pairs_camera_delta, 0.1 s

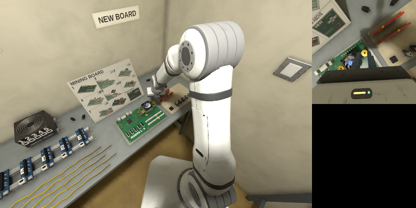R -13 -42 800, -13 35 93, 98 -9 18, 19. Base. Head 11 51. Camera 694, 0 -63 -78

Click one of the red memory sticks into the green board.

position x=+30 y=-15 z=+23 rotation rx=-3.6 ry=+9.2 rz=+15.5 grip=-3 | base forward=+0 left=+0 turn_left=+0.0
